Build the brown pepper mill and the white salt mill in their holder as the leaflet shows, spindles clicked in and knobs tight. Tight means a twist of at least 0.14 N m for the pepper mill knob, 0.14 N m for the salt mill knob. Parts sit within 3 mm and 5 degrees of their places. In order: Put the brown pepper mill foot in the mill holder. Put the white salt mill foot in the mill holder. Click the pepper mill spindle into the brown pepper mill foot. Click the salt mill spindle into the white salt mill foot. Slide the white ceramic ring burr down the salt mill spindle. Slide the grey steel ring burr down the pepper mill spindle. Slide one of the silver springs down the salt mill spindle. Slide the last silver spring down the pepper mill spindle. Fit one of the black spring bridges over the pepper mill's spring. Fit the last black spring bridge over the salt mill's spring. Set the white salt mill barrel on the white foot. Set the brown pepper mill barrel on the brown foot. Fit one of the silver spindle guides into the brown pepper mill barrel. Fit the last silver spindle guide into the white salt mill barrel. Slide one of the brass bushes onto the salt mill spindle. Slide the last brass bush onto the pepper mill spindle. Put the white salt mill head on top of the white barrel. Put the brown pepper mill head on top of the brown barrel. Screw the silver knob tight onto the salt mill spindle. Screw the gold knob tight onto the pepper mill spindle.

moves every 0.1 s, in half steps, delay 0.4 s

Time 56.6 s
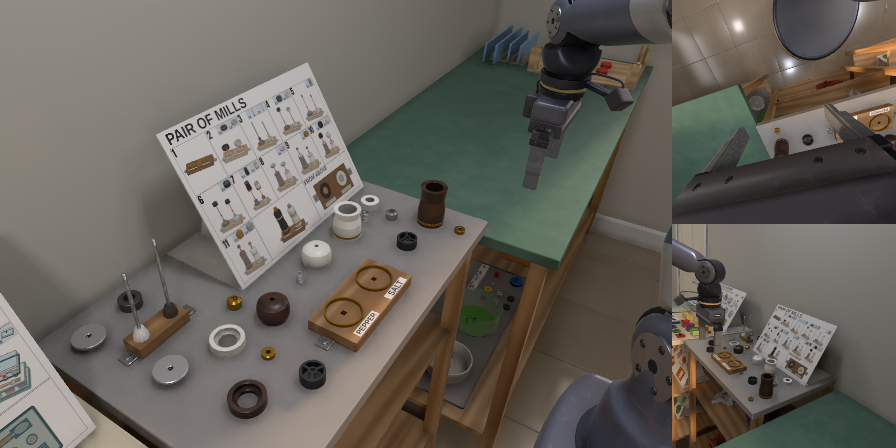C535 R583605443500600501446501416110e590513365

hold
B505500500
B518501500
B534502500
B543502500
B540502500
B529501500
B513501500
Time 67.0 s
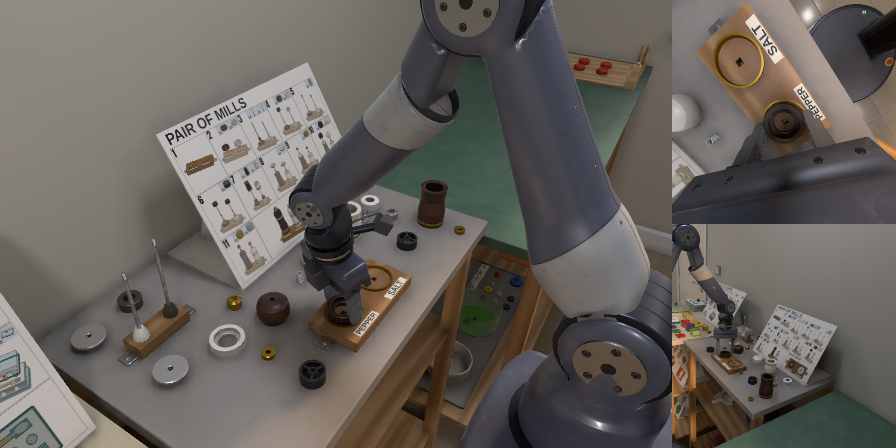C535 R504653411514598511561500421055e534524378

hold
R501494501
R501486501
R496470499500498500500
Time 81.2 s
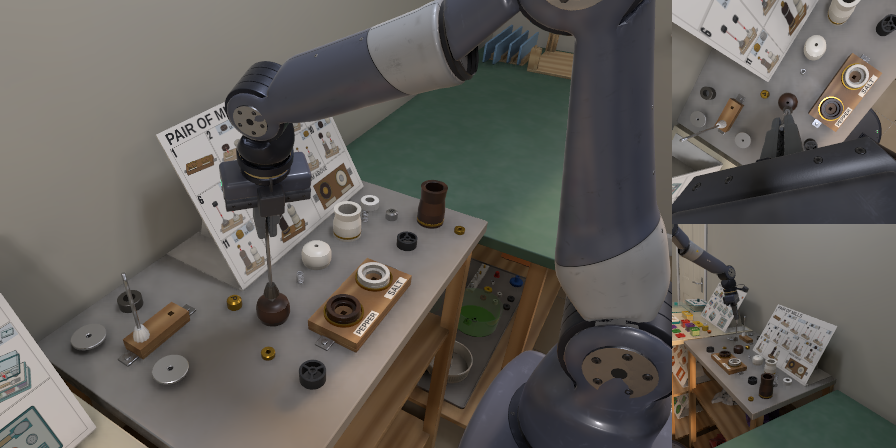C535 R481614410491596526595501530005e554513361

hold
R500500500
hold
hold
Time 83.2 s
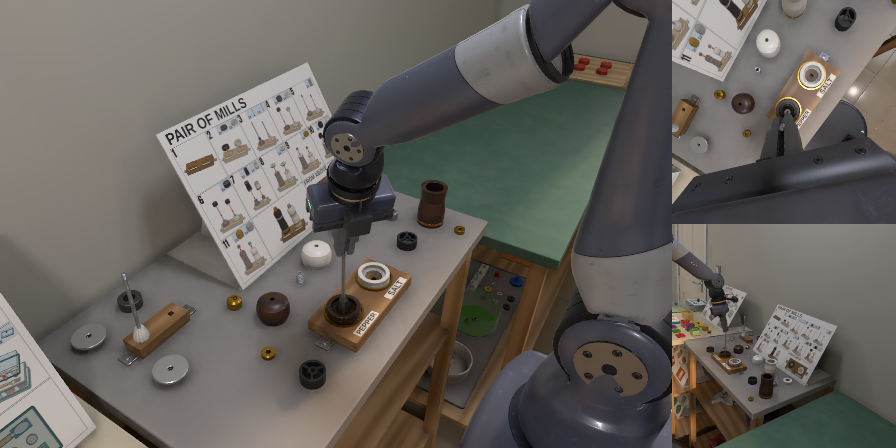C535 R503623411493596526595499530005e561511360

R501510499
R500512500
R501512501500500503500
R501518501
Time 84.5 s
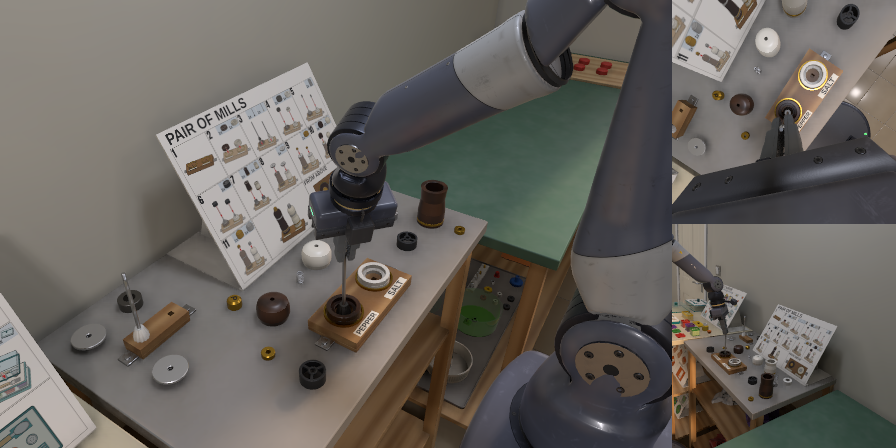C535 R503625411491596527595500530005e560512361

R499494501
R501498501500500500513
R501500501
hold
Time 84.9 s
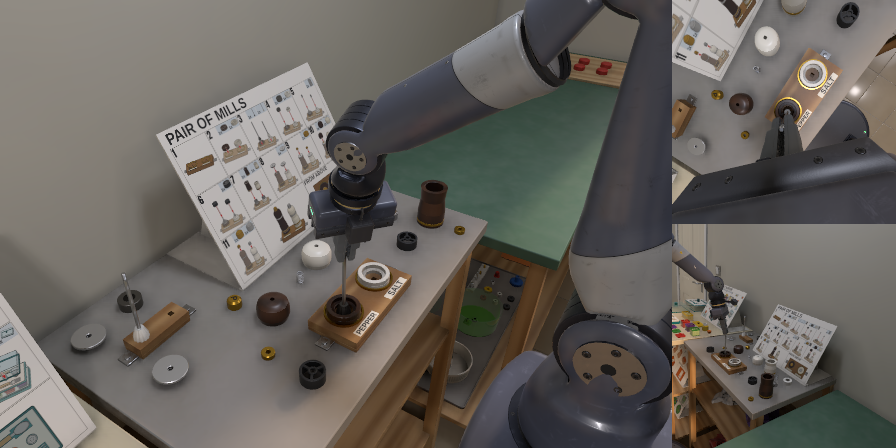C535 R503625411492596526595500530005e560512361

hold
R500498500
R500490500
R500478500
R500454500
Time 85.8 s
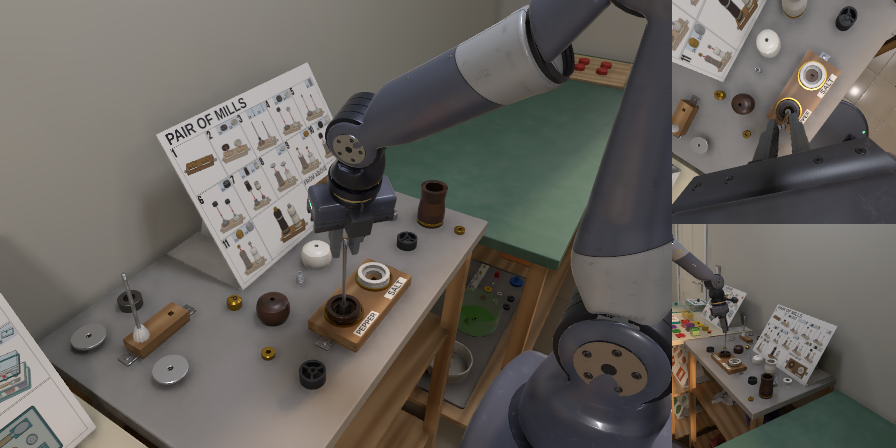C535 R503622411492596526595500530018e561511360

R400492484500482500500
R400502484500480500500
R399502482499480501500
R399502482499480501500
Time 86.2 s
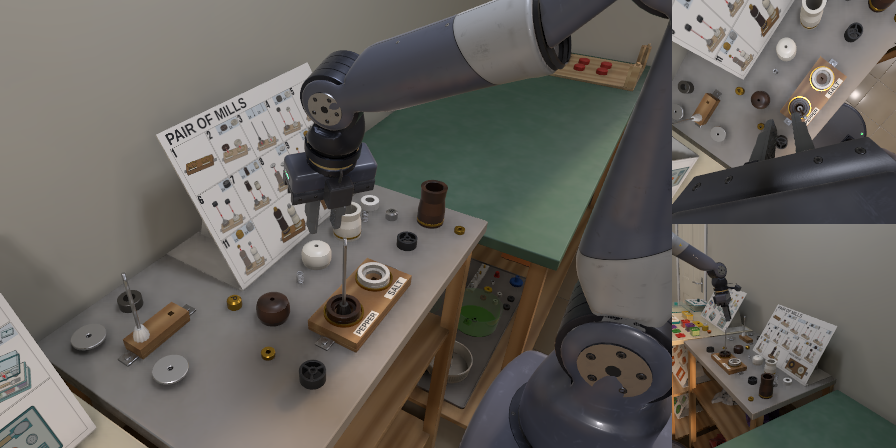C535 R490609409490596526592500538024e561511358

R400502484501480501500
R402502482501480501500
R402502482499480501500
R402502485499482501500
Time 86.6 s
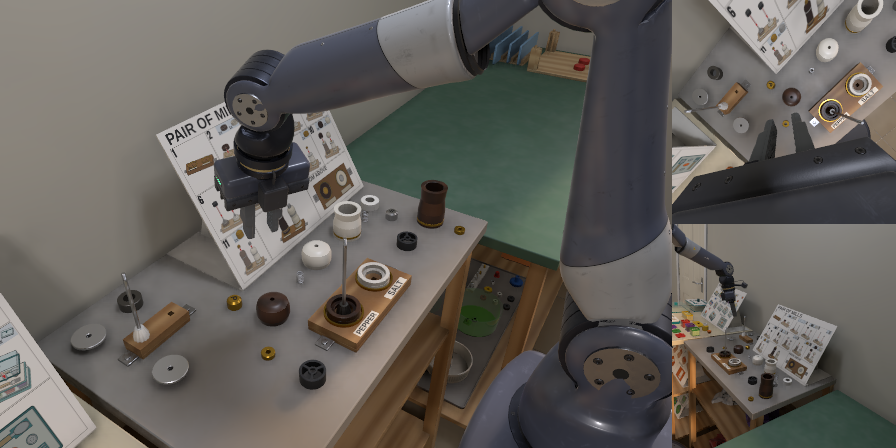C535 R468610405486596523586500551024e546515362

R400504484500482503500
R403508483500480503500
R409514483499480501500
R437522488500488500500
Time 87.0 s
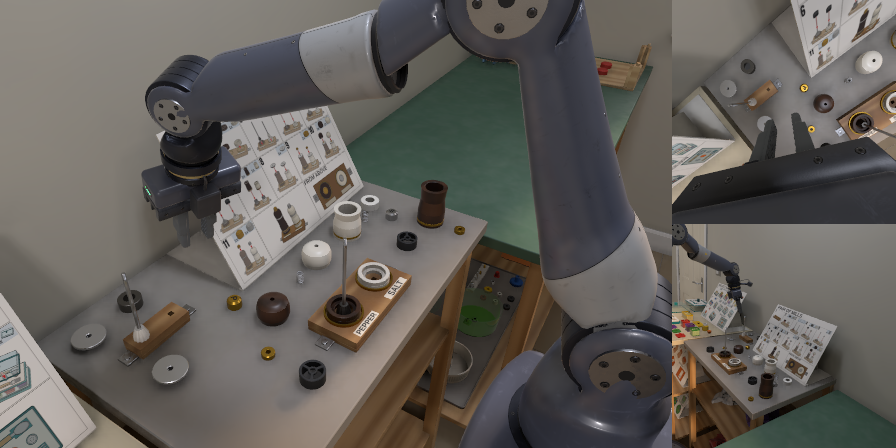C535 R446610401483596521577499563024e531523365

R463526493501494501500
R486516498500496503500
hold
R504498501
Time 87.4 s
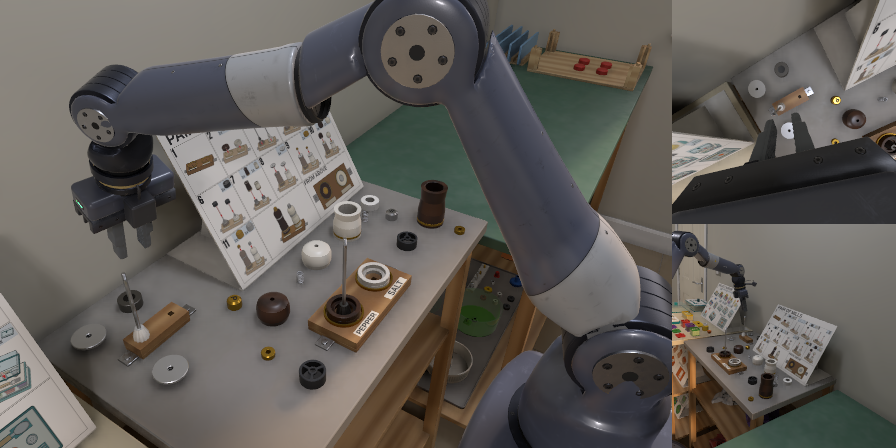C535 R427614398481596519569499572024e517532366

hold
hold
hold
R504498501
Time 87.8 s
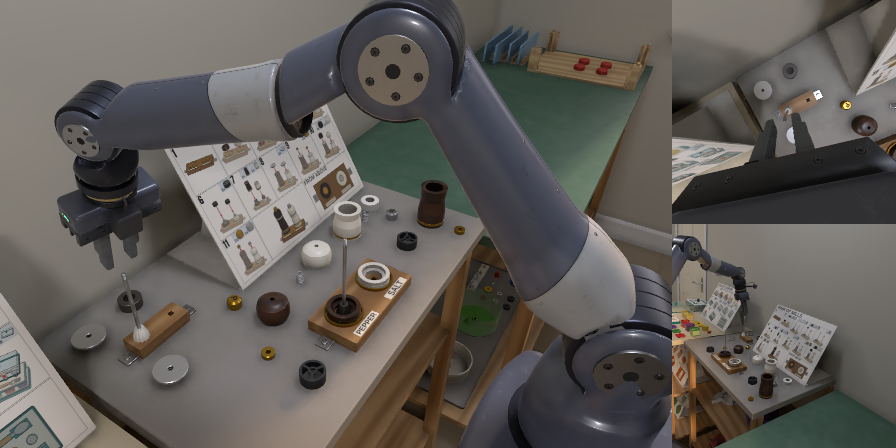C535 R425616398480596518568500574024e515534366

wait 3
R504508498
R503522497
R503538497
R504548498
R503544500
R503534500
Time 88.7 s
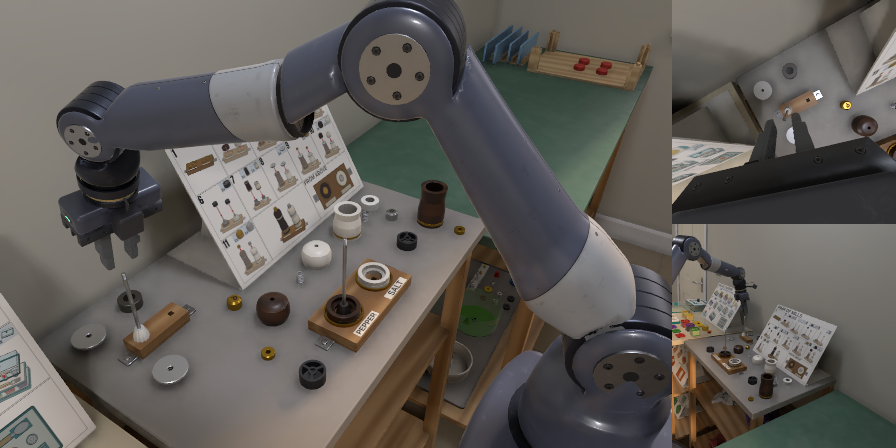C535 R425618397479596519568500574024e515534366

R503522500
R503512500
R503504500
hold
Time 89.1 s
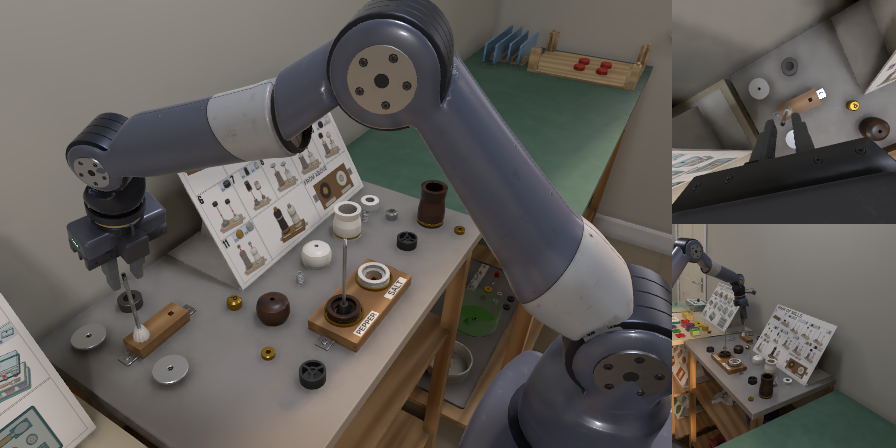C535 R425627397480596519568500574024e512537366

hold
R503498500500500500476
hold
hold
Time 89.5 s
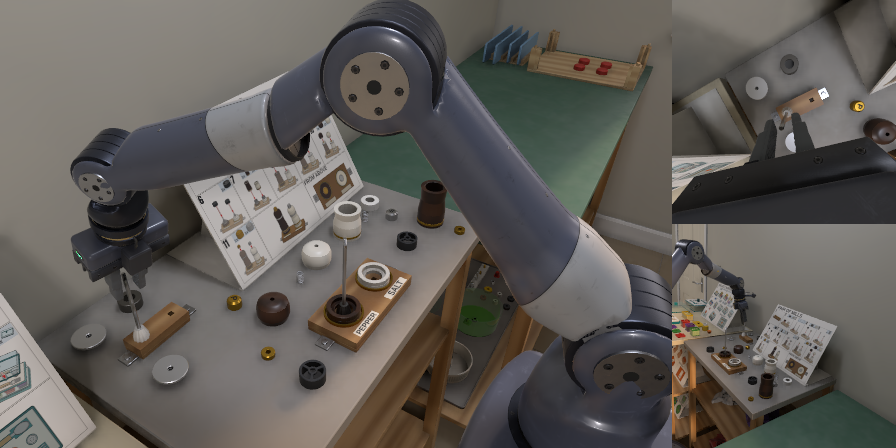C535 R425630397480596519568500574024e511538367

hold
hold
hold
hold
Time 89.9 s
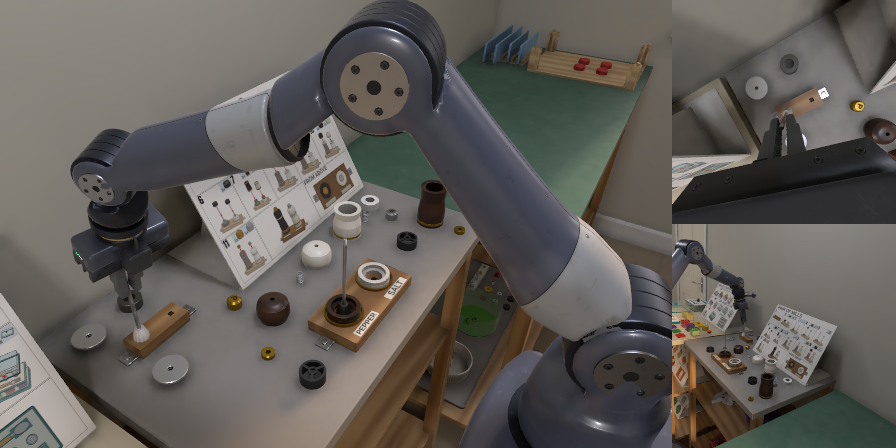C535 R425630397480596519568500574005e511538366

hold
R501490501
R503482503
R504470501
R509462503500504500500
R530456512501514499500
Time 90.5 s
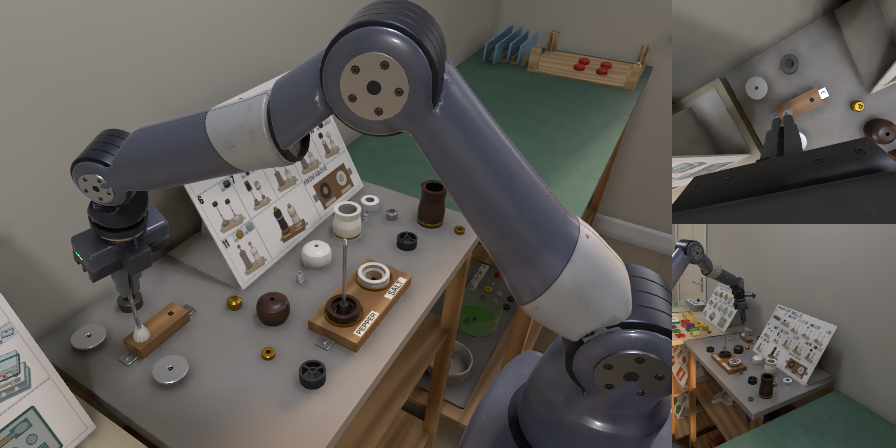C535 R425630397480596519568500574005e512538366

R556456522501528499500
R580466531501540501500
R595484539500548500500
R600496542500550500500
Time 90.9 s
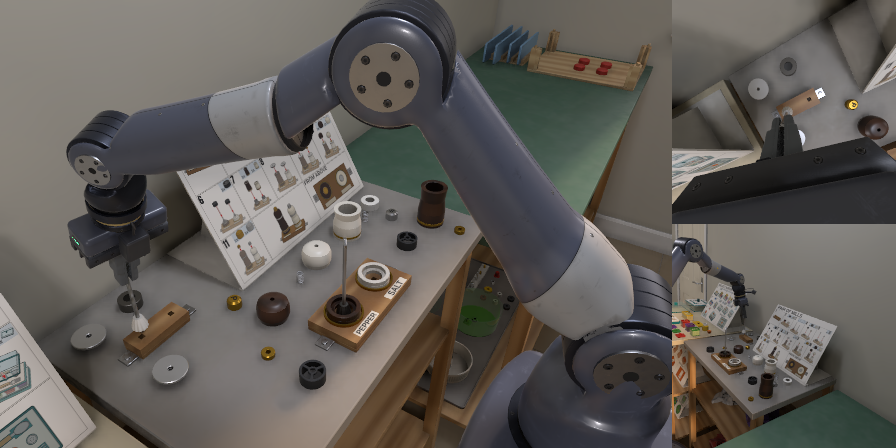C535 R428622398481596520571500570005e515534366

R602498540500552500500
R602498538501552499500
R600500539500552497500
R603500539500552500500
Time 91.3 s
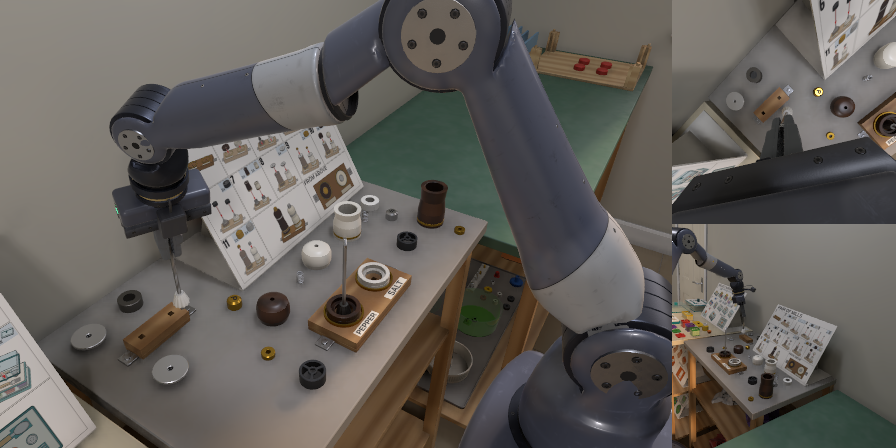C535 R447618406488596525590500543005e526526367

R602500538500550500500
R600500536501550499500
R600500539500552497500
R599500538500552500500
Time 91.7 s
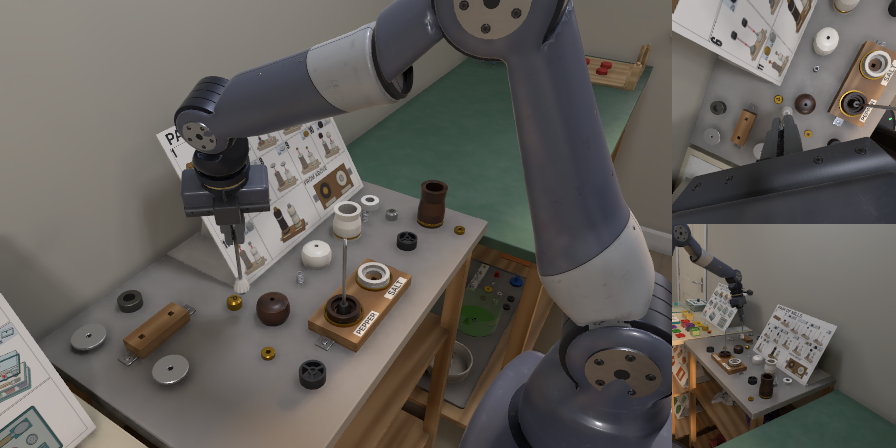C535 R468619414498596528600501505005e536520368

R599500538500550500500
R599500535501548499500
R595500534501548499500
R576500527500540500500
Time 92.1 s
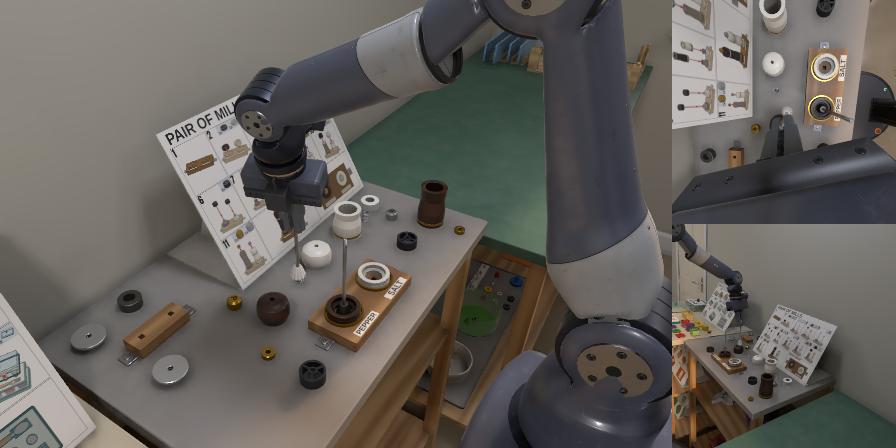C535 R490619423509596526594500467005e545517369

R553500519499528499500
R527500509500514497500
R509500503
hold
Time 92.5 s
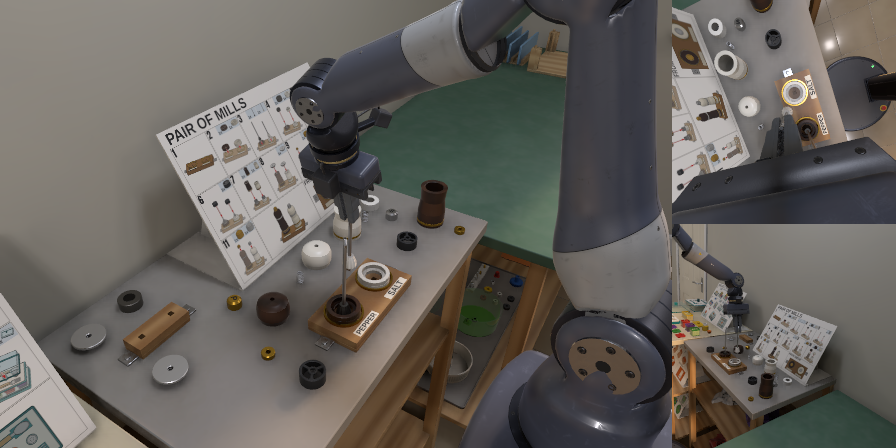C535 R510619430517596522578501437005e552515371

hold
hold
hold
R500500500
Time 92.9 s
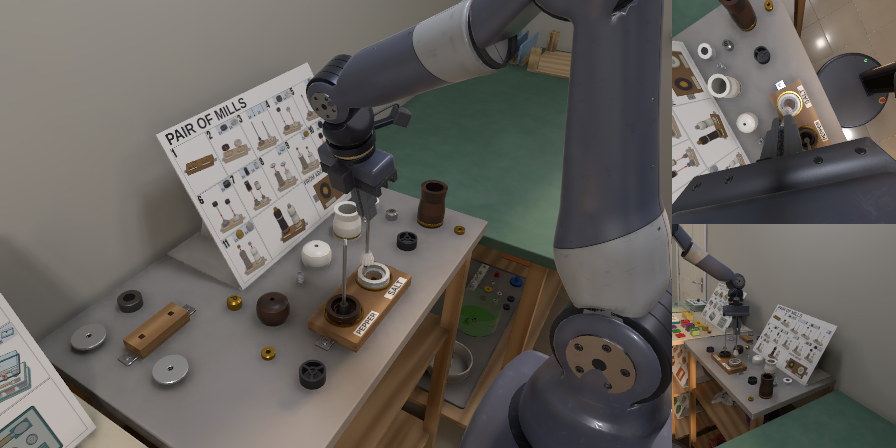C535 R513619431519596520573500432005e552515371

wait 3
R513508504
R523518508499500501500
R521528506
R513532504
R504528501
R503520500
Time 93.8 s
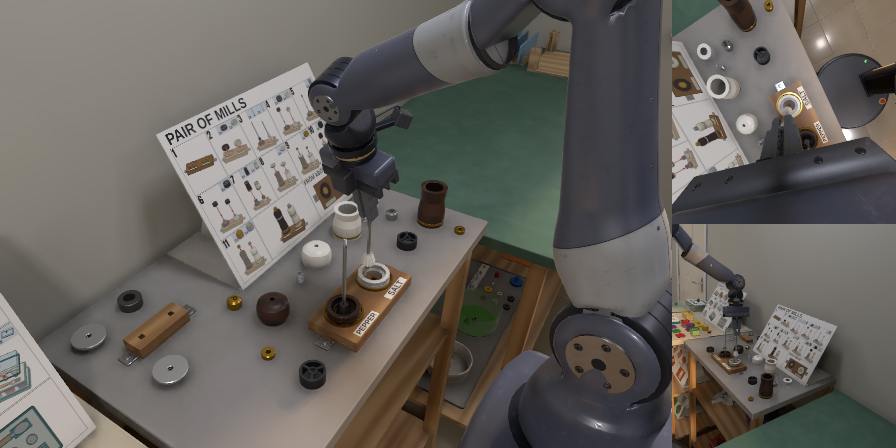C535 R515621432519596520574500432005e553515372

R501514499
R500508500500502503500
R500504500
hold
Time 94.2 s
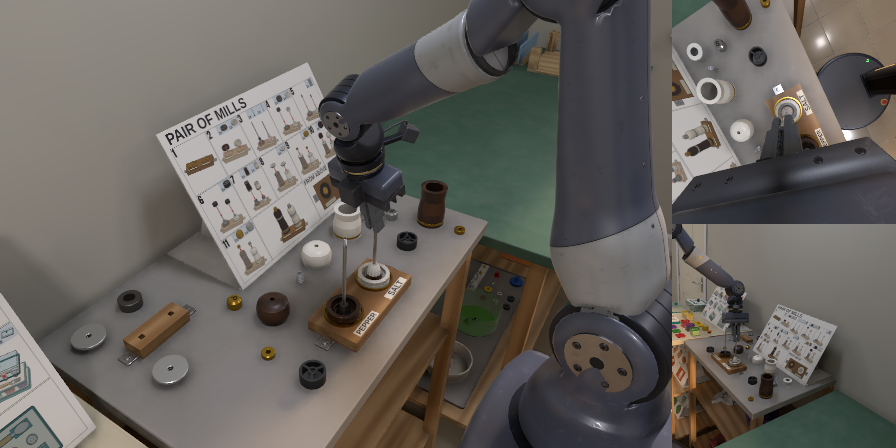C535 R516627432519596520574499432005e551516374

hold
hold
R500504500500498500500
R500510500
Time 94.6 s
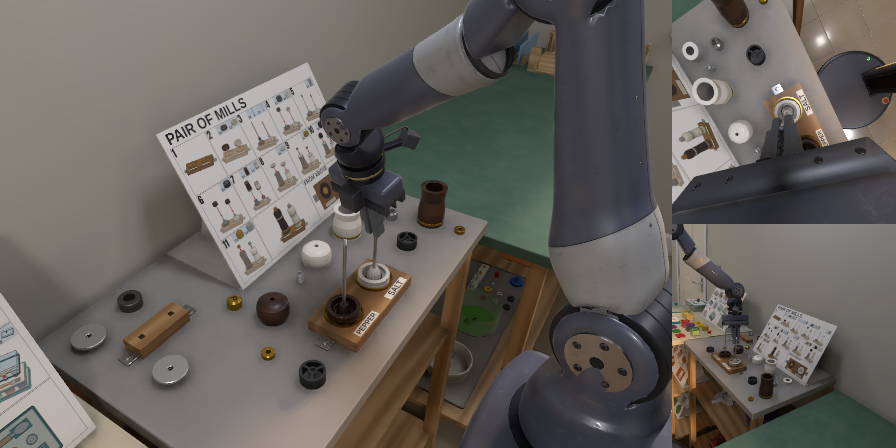C535 R517629432518596519573500432005e550517375

R501512501
R503512500
R503516500
R501520499
R500520500
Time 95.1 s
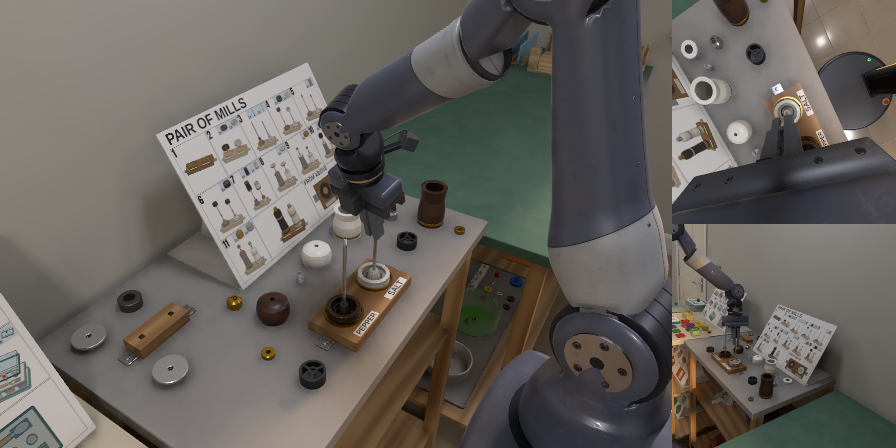C535 R516630432518596520574500432005e550517376

R500518500
R500510500
R500502500
R500494500
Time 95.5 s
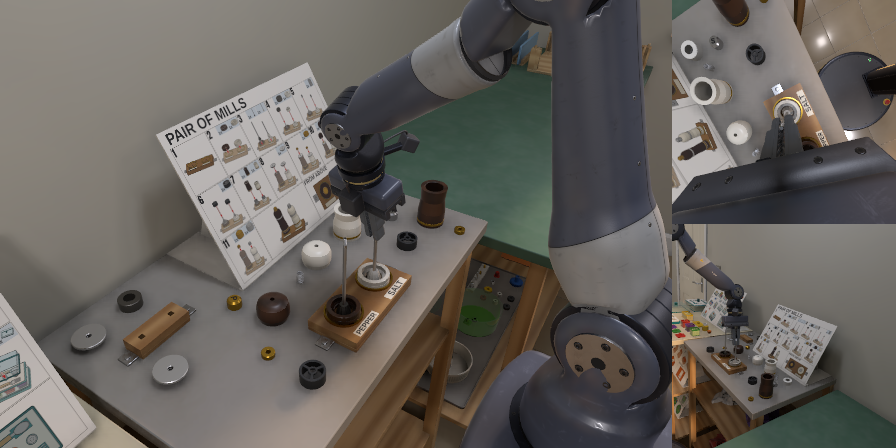C535 R517631432519596520574500432005e549517376

R500488500
hold
R500486500
hold
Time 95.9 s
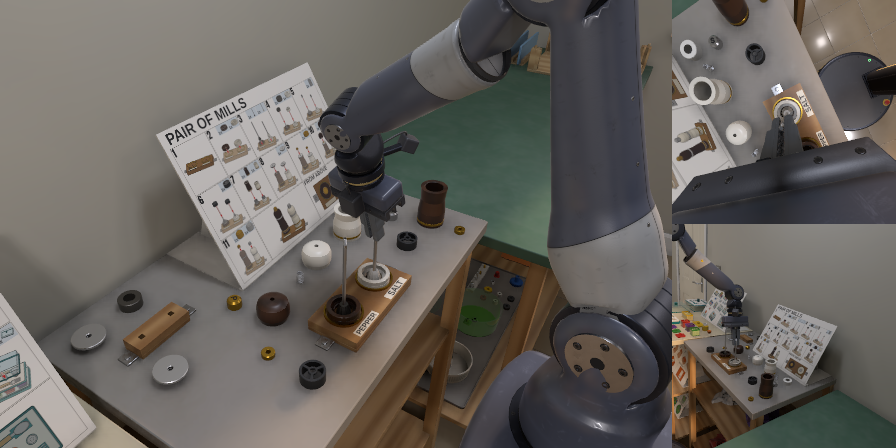C535 R517631432519596520574500432005e549517376

hold
R501492501
R501498501501498499513
hold
R503500500500500500500
hold
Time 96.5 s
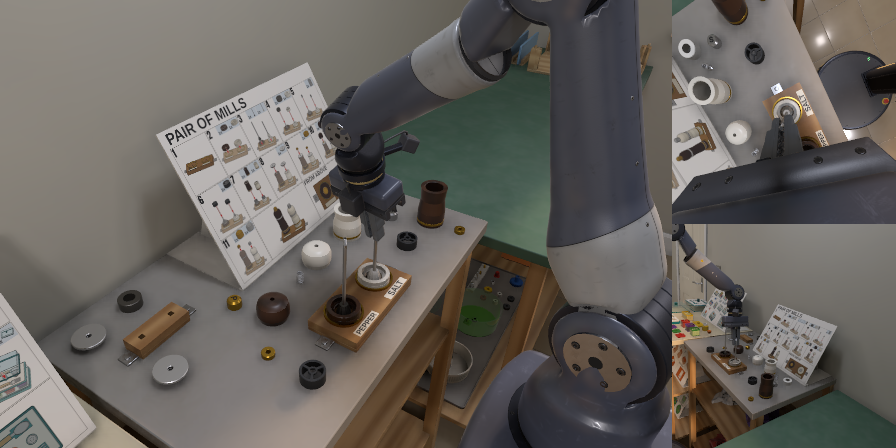C535 R517631432518596519573500432005e550517376

R501500499
R501490499
R501476499
R503452503
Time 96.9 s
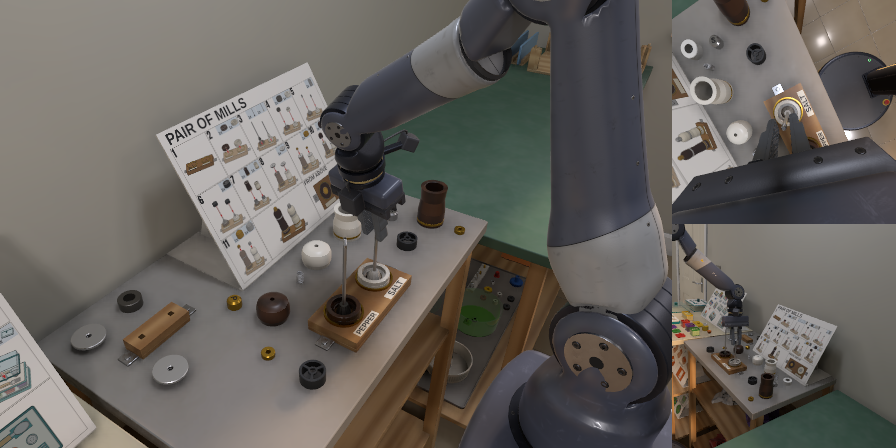C535 R517630433518596520574500433018e550517376

R502436513501500499537
R502456548503500497500
R503492585505500494500
R505522600505500494500
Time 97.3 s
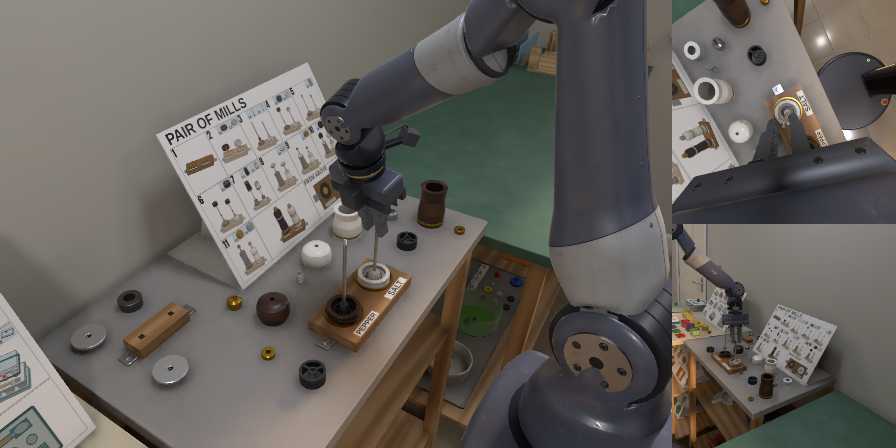C535 R517625433518596520574500433018e552516374

R503536602507500496500
R503542599508500494500
R503544596508500494500
R503544596507500496500
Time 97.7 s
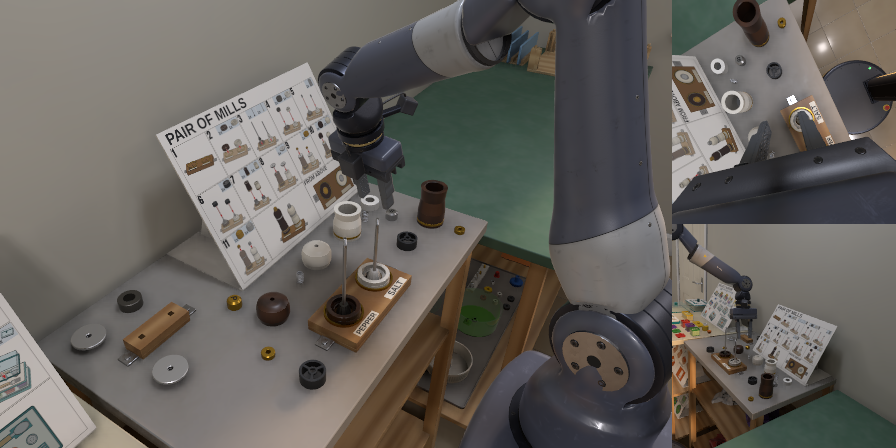C535 R517621448521595522574499433050e550519381

R503544599507500496500
R505544600508500494500
R503544599508500494500
R502548595507500496500
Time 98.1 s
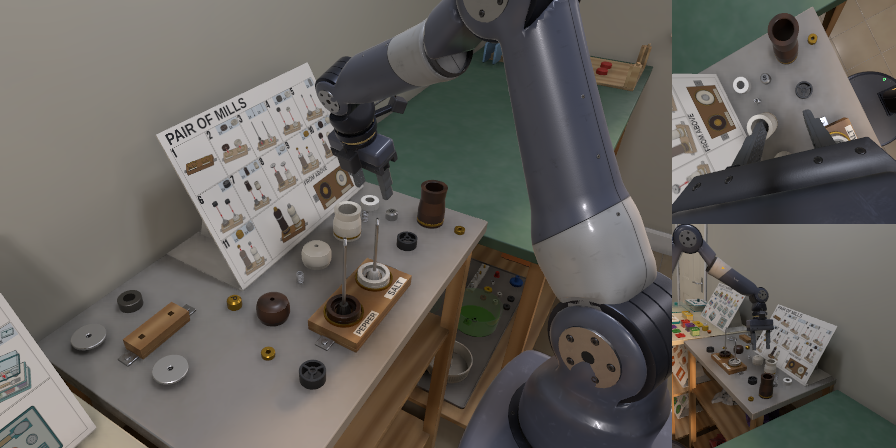C535 R518630469525593527574499432055e543529396

R503550585508500497500
R502550562
R501542534504498498500
R500524514
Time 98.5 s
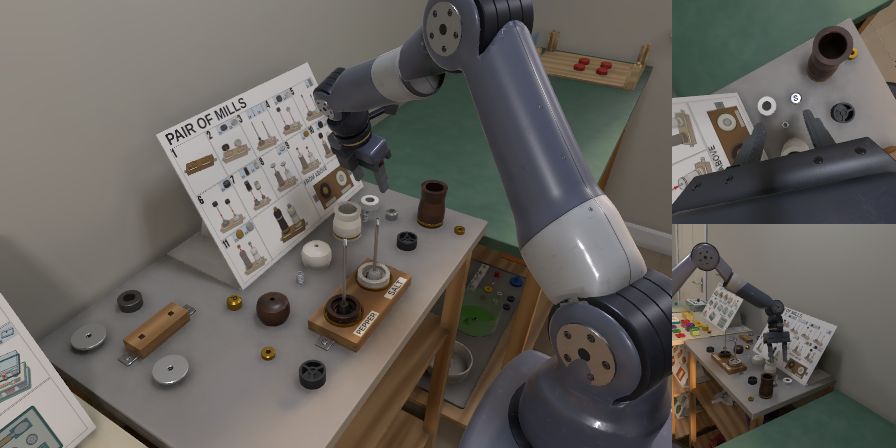C535 R518639488529591530573499432055e539539407

R500508503
R501500499
hold
hold
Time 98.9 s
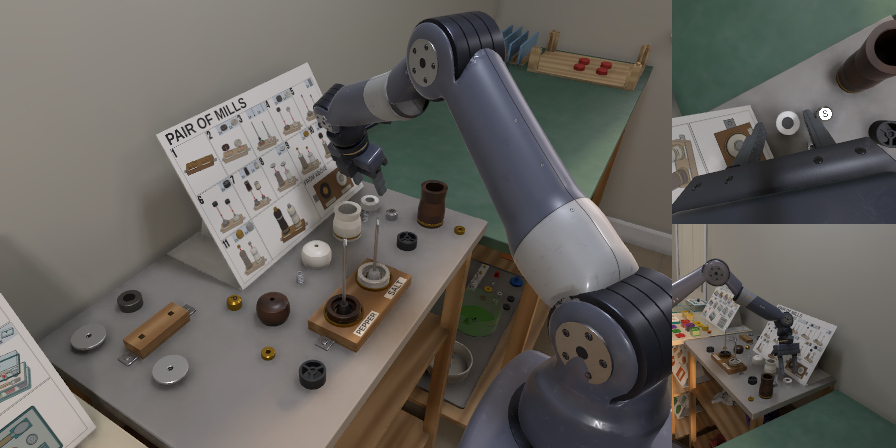C535 R518649500531589533574500432055e536552417

hold
hold
R501496496
hold
R501498499
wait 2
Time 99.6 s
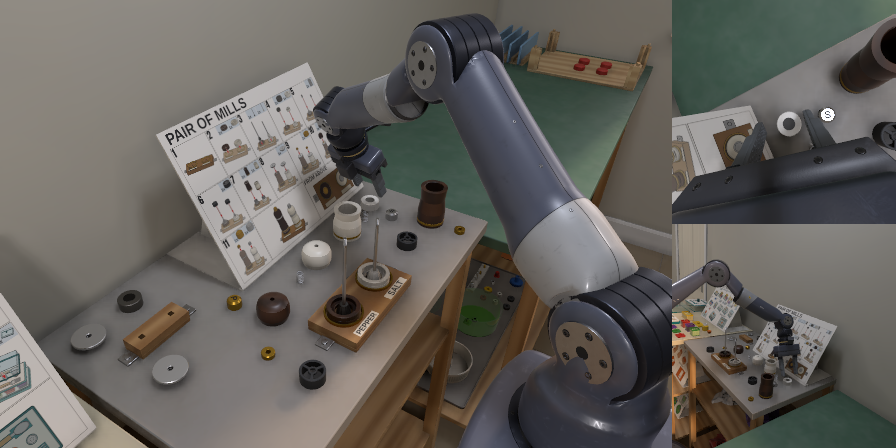C535 R519649500530589533574500433055e536552417

R503510497
R504522496500502500500
R503530497
R501530499
R501524499
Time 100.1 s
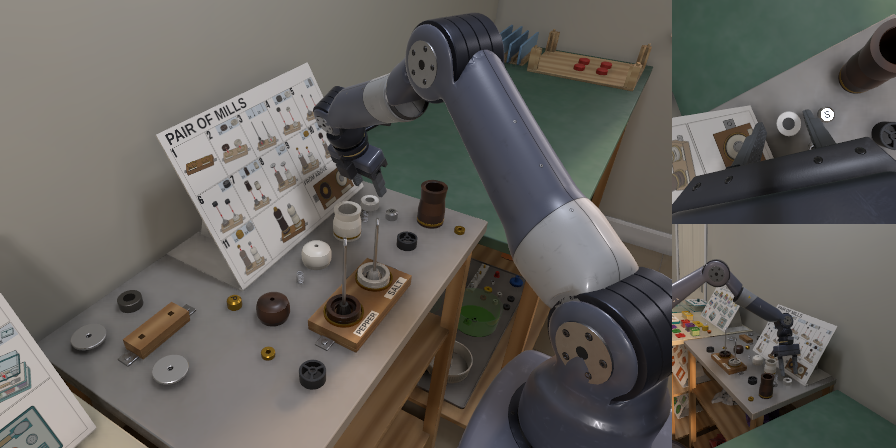C535 R519649500530589534574500433055e536552417

R503514497
R501504499
hold
R501498499500500500460
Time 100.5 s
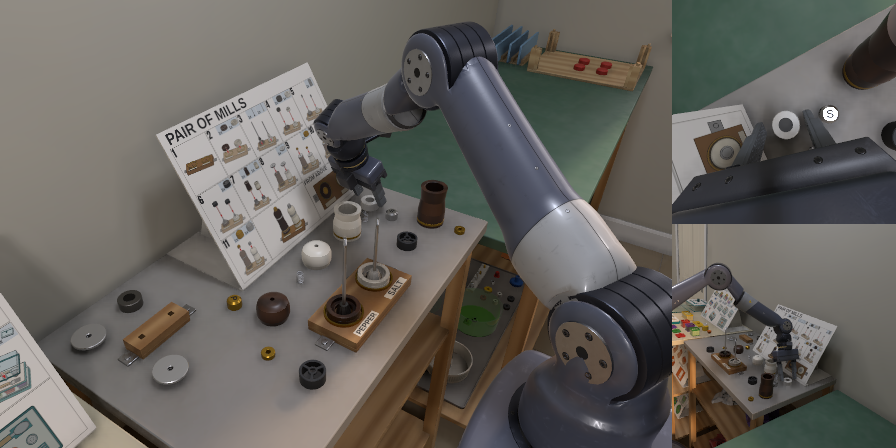C535 R519656499531589533573500432055e535555419

R501498499500500500460
R501498499500500500460
R501498499500500500460
R501498499500500500490
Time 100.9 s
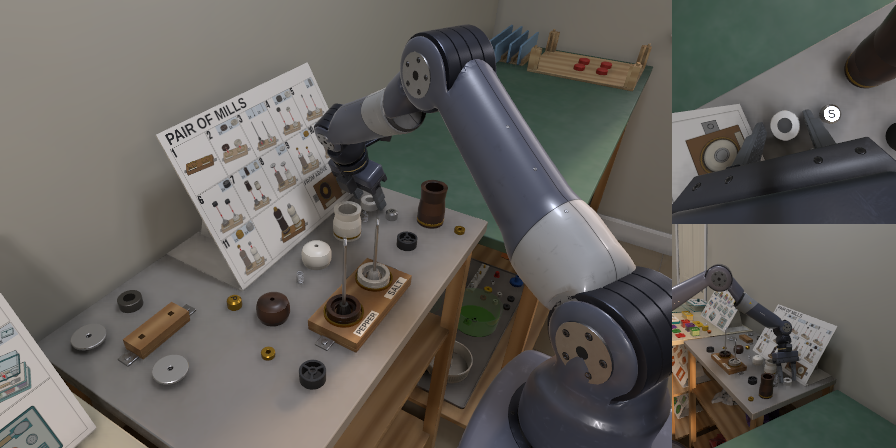C535 R519657499531589533573500432051e535556419

R501498499500500500490
R501498499500500500490
hold
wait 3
R501476493
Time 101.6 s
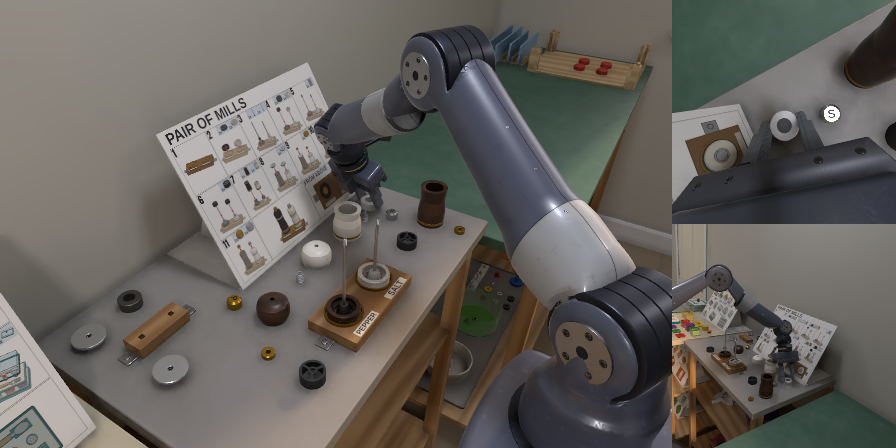C535 R519657499531589533573500432038e535556419

R501452484500504500500
R499432460500514500500
R498428435500524500500
R496430417500530500500
R495438405500532500500
R497442401499534499500
R497442401499536499500
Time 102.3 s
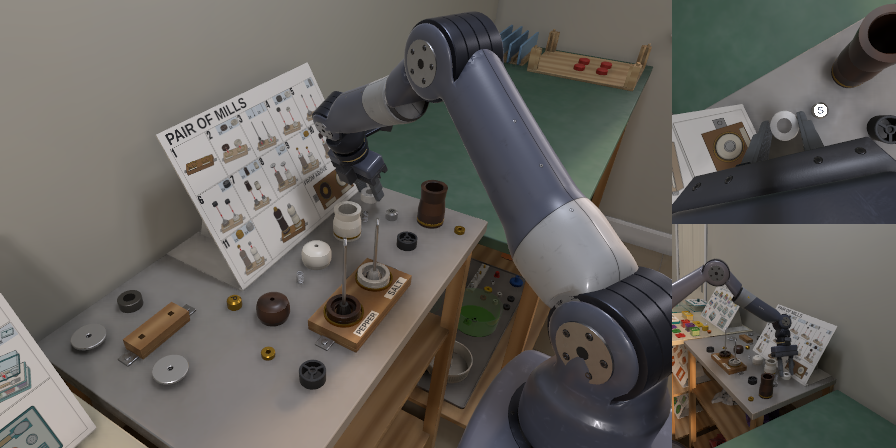C535 R519647493533589531568500427038e536547413

R497442401500536500500
R495442400500536500500
R495444400499536499500
R495446405499534499500
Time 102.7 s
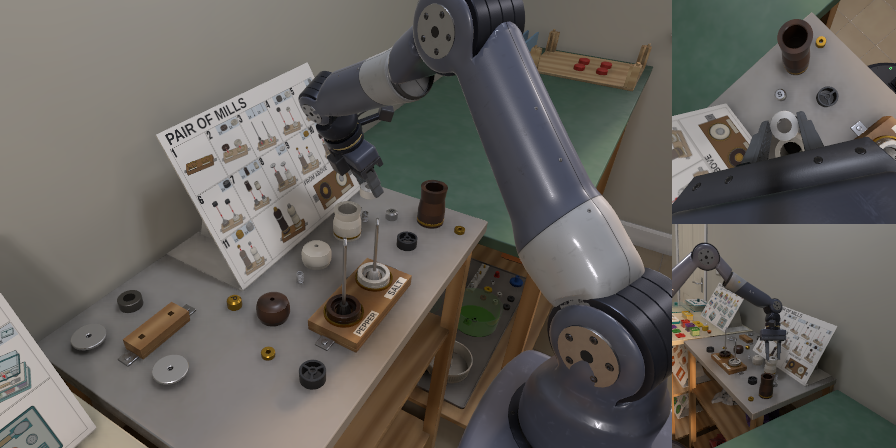C535 R517633474539589523549500413038e537535401

R497456421499528499500
R498468441499520499500
R499482469497512500500
hold
